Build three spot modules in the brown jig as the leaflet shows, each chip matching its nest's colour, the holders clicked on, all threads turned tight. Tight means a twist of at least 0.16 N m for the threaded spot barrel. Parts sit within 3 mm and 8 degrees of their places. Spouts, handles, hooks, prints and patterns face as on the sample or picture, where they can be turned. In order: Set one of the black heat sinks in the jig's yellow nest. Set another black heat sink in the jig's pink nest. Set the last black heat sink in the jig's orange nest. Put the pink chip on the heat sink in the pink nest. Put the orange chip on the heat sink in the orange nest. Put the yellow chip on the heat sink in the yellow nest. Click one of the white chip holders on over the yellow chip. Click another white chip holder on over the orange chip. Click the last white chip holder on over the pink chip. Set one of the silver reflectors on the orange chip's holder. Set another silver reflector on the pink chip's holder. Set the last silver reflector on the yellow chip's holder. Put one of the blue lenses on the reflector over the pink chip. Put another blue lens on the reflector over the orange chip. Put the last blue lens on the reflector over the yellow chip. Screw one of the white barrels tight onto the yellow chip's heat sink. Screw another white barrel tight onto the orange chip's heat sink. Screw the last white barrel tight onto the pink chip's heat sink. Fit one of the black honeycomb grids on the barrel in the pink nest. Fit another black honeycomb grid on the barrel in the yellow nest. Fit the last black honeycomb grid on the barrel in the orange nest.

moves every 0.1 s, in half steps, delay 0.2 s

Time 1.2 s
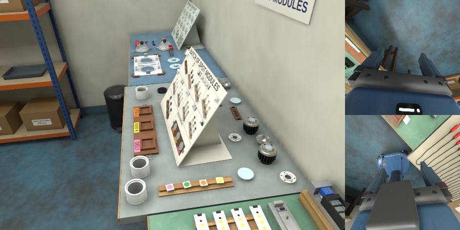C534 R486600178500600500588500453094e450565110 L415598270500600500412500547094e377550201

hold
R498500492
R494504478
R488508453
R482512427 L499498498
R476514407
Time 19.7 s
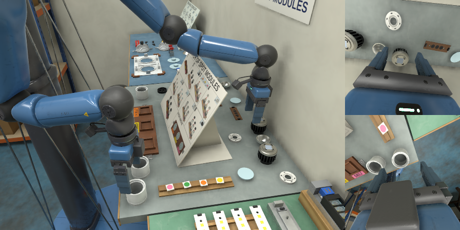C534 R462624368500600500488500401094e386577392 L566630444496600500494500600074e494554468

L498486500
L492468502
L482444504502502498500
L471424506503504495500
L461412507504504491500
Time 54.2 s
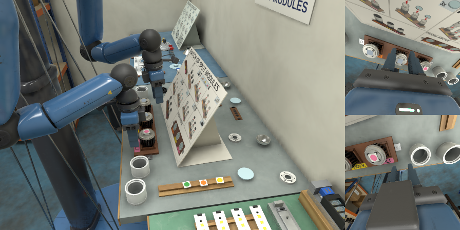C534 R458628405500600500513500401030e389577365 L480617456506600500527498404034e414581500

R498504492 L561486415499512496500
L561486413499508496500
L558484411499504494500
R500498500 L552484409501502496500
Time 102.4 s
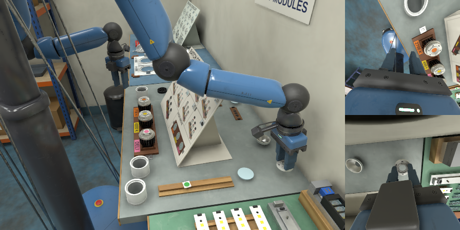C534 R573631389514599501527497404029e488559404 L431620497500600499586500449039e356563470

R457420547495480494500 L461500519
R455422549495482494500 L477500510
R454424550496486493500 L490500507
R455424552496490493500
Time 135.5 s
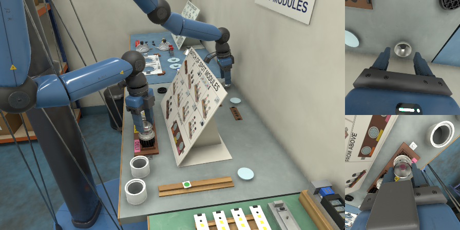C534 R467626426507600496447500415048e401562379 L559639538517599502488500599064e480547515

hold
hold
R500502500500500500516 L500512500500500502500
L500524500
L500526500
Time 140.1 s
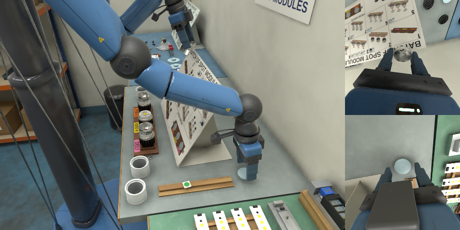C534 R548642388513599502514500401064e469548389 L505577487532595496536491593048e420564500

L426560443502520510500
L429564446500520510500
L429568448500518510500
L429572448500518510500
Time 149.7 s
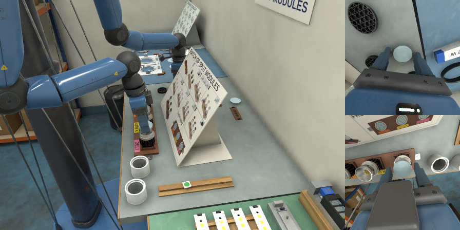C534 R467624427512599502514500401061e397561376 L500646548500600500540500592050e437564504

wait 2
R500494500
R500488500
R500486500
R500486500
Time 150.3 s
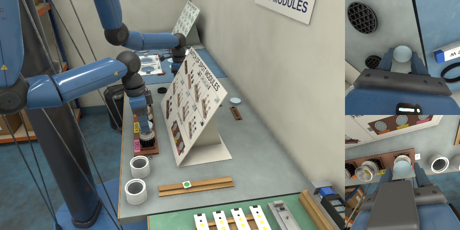C534 R467623427512599502514500401061e397561376 L500646548500600500540500592048e437564504

hold
L500498500
L500488500
L498472498
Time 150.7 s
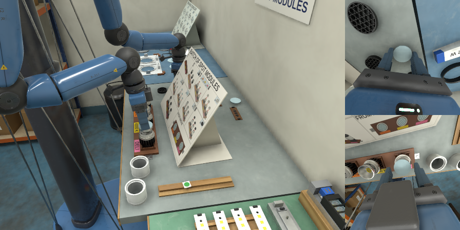C534 R467621427512599502514500401061e397561376 L500646548500600500540500592048e437564504

L491452488
L484438473502500498500
L470442449503500497500
L460450429506500499500
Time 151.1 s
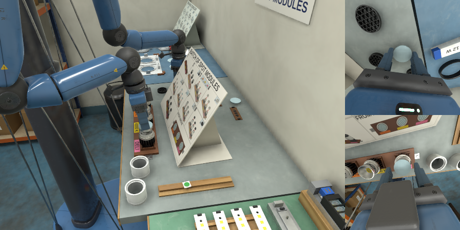C534 R467621427512599502514500401061e397561376 L499639546501600500540499592048e432565500

L459456417505500503500
L462462412504500507500
L464466412500500508500
L462468412496498509500
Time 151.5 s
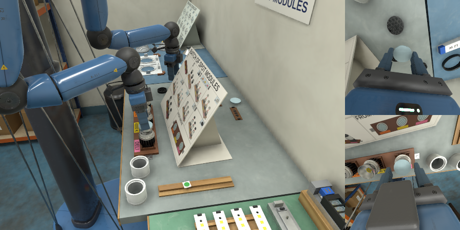C534 R467621426512599502514500401061e397561376 L491627530500600505540496592048e417564493

L454470414492498508500
L444472416491500506500
L435472420490500500500
L428476426489500494500
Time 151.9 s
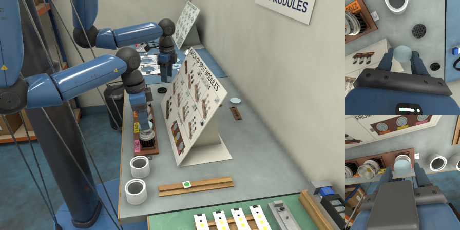C534 R467621427512599502514500401061e397561376 L481620511494600502539500592048e404561494

L431482427492500493500
L436488426497500495500
L450500433501500496500
L465510444505500497500
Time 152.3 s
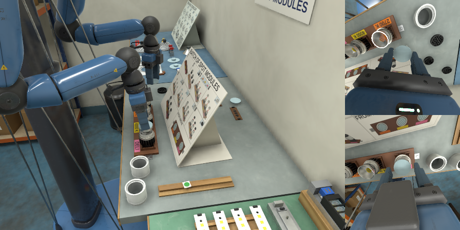C534 R467621426512599502514500401061e397561376 L466616494498600497540504592048e387554504

L482518465
L492520483
L498512492500500500500
hold
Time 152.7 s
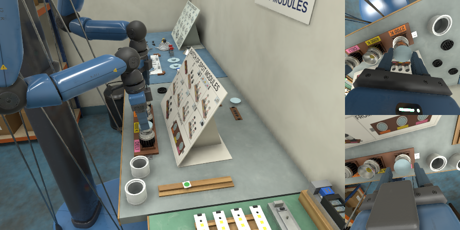C534 R467621427512599502514500401061e397561376 L460618485500600500540500592048e388552518

hold
hold
hold
L500500500
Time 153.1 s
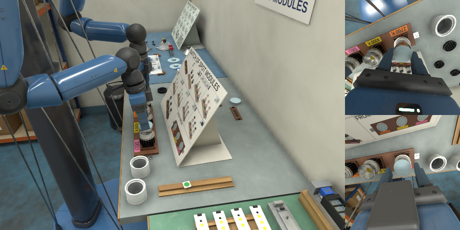C534 R467621426512599502514500401061e397561376 L460619484500600500540500592048e388552518

hold
hold
L500508500
L498516498
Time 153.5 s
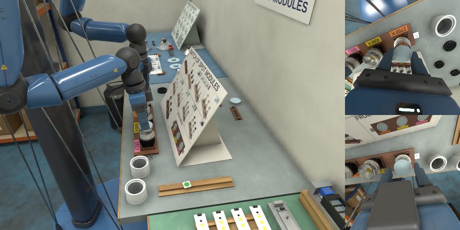C534 R467621427512599502514500401061e397561376 L460619484500600500540500592048e388552518

L500518498
L500516500
L500514502
L500512500
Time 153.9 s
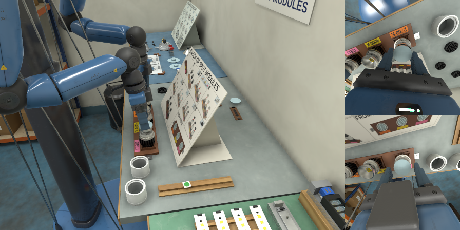C534 R467621427512599502514500401061e397561376 L460622484500600500540500592048e388553518

hold
hold
R500492500500500502500 L500502500500500500513
R500484500
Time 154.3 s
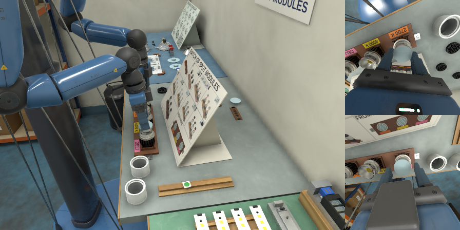C534 R467621427512599502514500401061e397561376 L460624484500600500540500592048e389553518

R500480502498500502500
R500478500499500504500
R502484500500500500500
R502492500501500496500 L500498500
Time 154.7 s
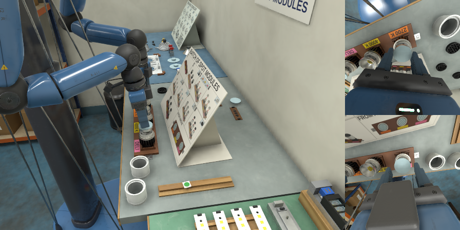C534 R467618427510599501514500401061e398561377 L459624484500600500540500592060e389553518

L500492500
L500482500
L500472500
L500468500
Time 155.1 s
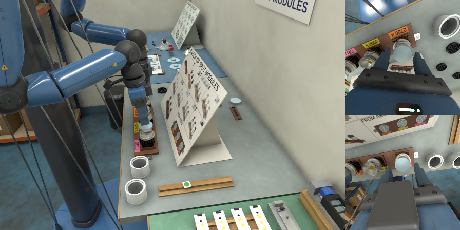C534 R467616427512599502514500401061e397561376 L460623484500600500540500592061e388553518

L500474500
L500482500
hold
hold
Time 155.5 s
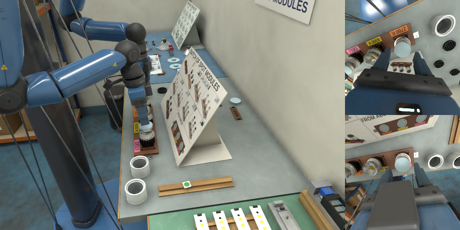C534 R467616427512599502514500401061e397561376 L460617484500600500540500592061e388552519

hold
B499501495
B496504482
B493508464
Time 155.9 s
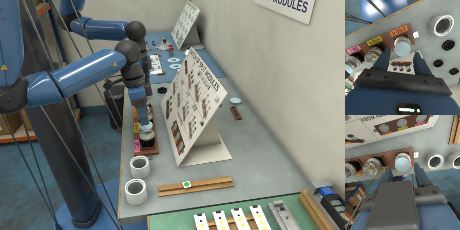C534 R467616426512599502514500401061e397561377 L460617484500600500540500592061e388552519

B491512450
B490514443
B490514444
B491511452
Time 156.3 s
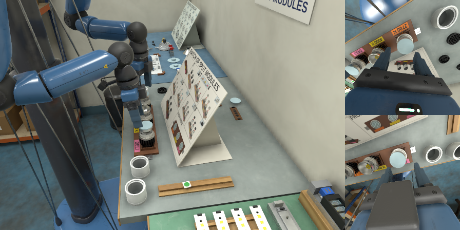C534 R460616423512599500500500400061e384561383 L461617480500600500553500585061e395552525

B494507467
B498503485
hold
hold
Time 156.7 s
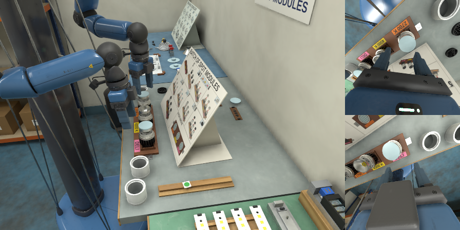C534 R455616421512599499489500401061e375561390 L462617479500600500561500579061e401552530

hold
R499498503
hold
hold
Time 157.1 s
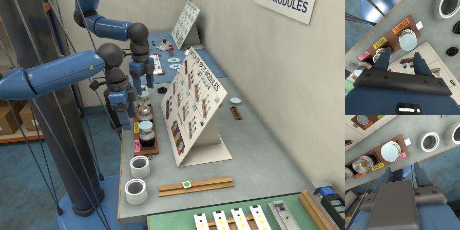C534 R455616420512599499490500401061e375561389 L462617478500600500561500579061e401552529

hold
hold
hold
L504486500500498500503
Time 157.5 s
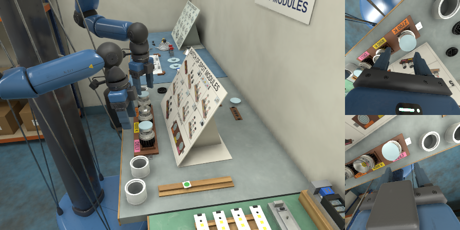C534 R455616421512599499490500401061e375561389 L462617478500600500561500579061e401552530

L511470504499496498500
L529452508499490494500
L550438511499484489500
L569430512500478487500
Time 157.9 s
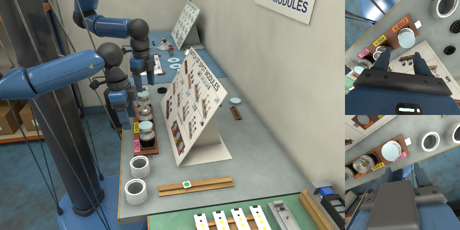C534 R455616421512599499490500401061e375561389 L465610479502600499558499581064e400553527

L579430514499474485500
L582432517498472483500
L586432519495472482500
L589436520494470483500
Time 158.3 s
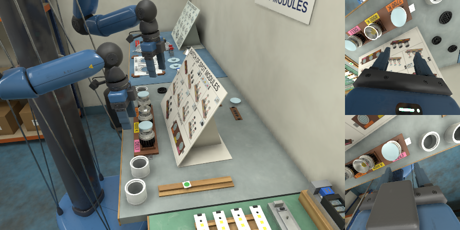C534 R455616421512599499490500401061e375561389 L482595482514599499541495591064e404557515

L589442520495470485500
L592448518495470485500
L597454518492470488500
L600468521491470491500
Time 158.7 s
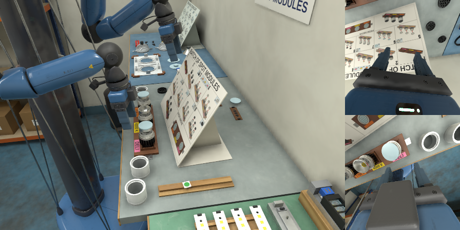C534 R455616421512599499490500401061e375561389 L502582486526597499519496598064e419563504

L603486522491470496500
L598512520492474502500
L590536519495478507500
L581558518496484511500
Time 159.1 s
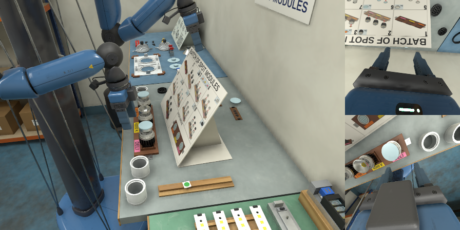C534 R455616421512599499490500401061e375561389 L524579491528596498497503600064e440565500

L568572515497488513500
L560582512498490514500
L556588512501494515500
L552592510501496515500
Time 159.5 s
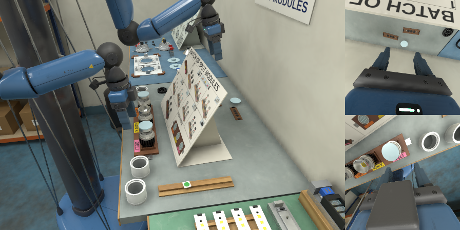C534 R455616421512599499490500401061e375561389 L541594495519598499485504599064e454563499

L547592510500498513500
L546594511501498511500
L544596511503500505500
L544596511
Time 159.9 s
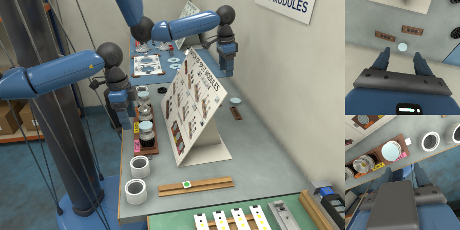C534 R455616421512599499490500401061e375561389 L552614498508600500482502598064e468559499

L543594510502502499500
L536586509
L528574506501502497500
L515554504
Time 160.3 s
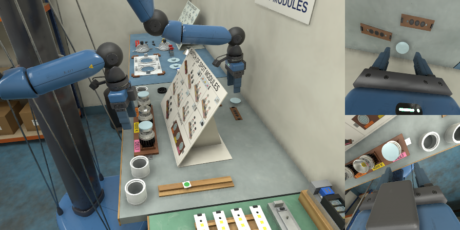C534 R455616421512599499490500401061e375561389 L562634500507600501482500598064e481553500

L504534500
L500516500
hold
hold
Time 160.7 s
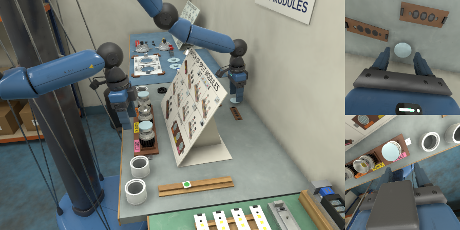C534 R455616421512599499490500401061e375561389 L564642501508600501483500599064e488549500

hold
hold
R501486497500496500513 L497508499500504500500
R501474493498488501500 L497516499500508500500
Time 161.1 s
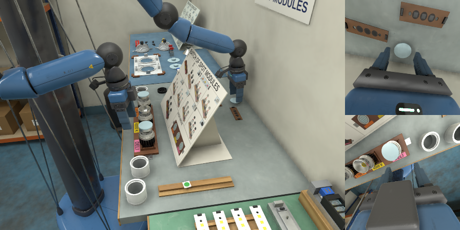C534 R455616421512599499490500401061e375561389 L564642501508600501483500599064e487549500

R505480479496466504500 L498518501
R511492465495440507500 L500518500502502499481
R515508454496424509500
R517520449496416509500 L500502500
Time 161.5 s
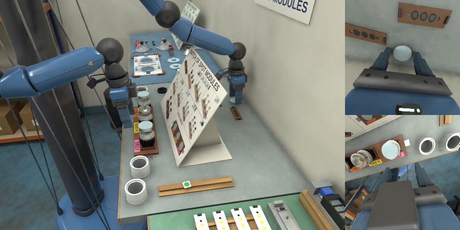C534 R457612416509600499516498401074e376562392 L564646501508600501487500599064e490547500

R516528447495412507500
R514534448494410505500
R515538450496410504500
R515540450497414504500 L500500500498500501496
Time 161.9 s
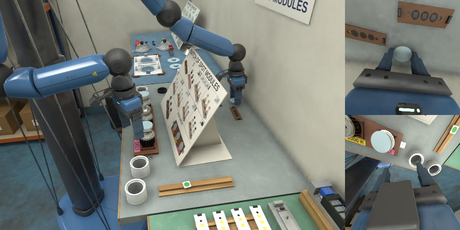C534 R460618405503600500573498432074e379563398 L564646501508600502487500599049e490547500

R515546454499424503500
R512552462499436503500 L500498500
R507542479498460501500 L500486500
R503528492498484501500 L499470498
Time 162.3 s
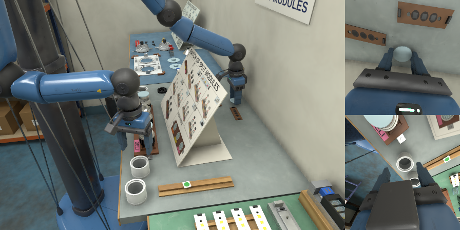C534 R463629395500600501599500483074e384564400 L564646501508600501487500599048e490547500

R499514498 L489444496
L478424491501500502500
L465412484499500503500
L457408477496498502500
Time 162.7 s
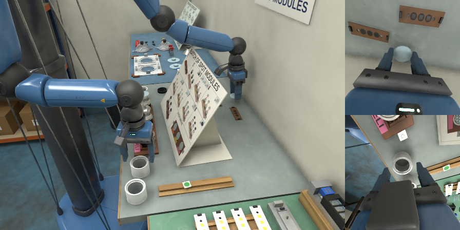C534 R464633394499600500600501491074e385564400 L562635500508600501487500599048e480553500

L453406474496498500500
R500500500 L455406473496500497500
L457408472496500493500
L457408472495500491500
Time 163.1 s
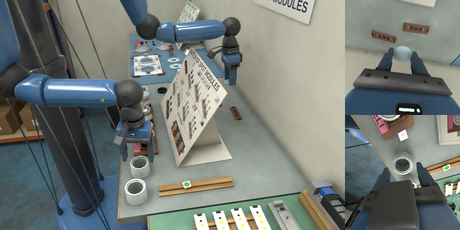C534 R464633394500600500600500490074e385564400 L552614495509600499486503599048e467559499

L455408473496500488500
L454408472495502487500
L451412469495502485500
L445416467496502484500
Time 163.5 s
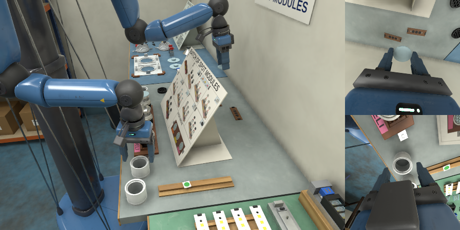C534 R464633394500600500600500490074e385564400 L542594489519598496487507599048e456562498

L435426464497502486500
L426438461498502487500
L417464459498502492500
L408490459500502496500
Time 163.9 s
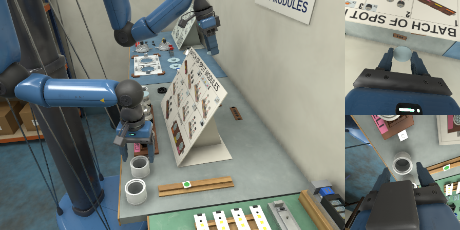C534 R464633394500600500600500490074e385564400 L528577481530595493490510599048e445564498

L406516460501500502500
L407536462501500506500
L409550463503500510500
L413556466504500512500
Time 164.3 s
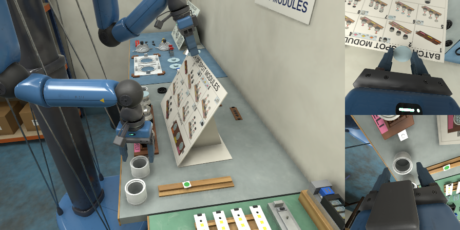C534 R464633394500600500600500490074e385564400 L507580472530595494490509599048e427564504

L416560466502500513500
L417564468502500513500
L417566468503498514500
L419568469503498514500
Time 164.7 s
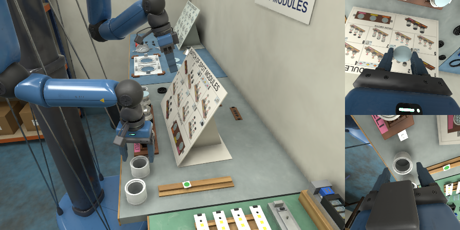C534 R464633394500600500600500490074e385564400 L489593465522598497489505599048e418561515

L421570468502500513500
L422572470502500513500
L434568475504500512500
L450562481503500510500
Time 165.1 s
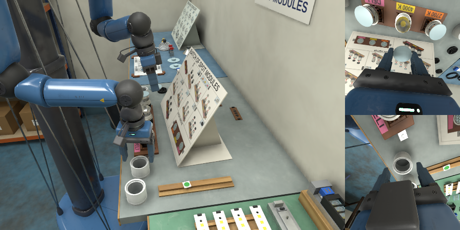C534 R464633394500600500600500490074e385564400 L471608458513599500488502599048e420560525

L469548487
L485530492
L495514498
hold
